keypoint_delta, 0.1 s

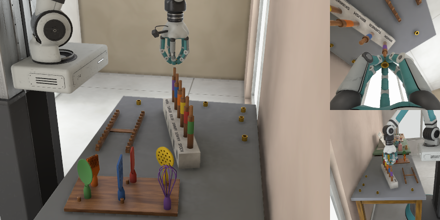R 37 446 1469, 0 100 0, 20 0 98, 14, tips 0 -15 145, 15 -5 145, 9 12 145, -9 12 145, -14 -5 145. Base. Camera 669, 0 41 91, 100 0 0

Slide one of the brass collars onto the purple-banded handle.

R500505500503501513497501486t500510494i487503493m492489492r507489492l511505493 B500500500
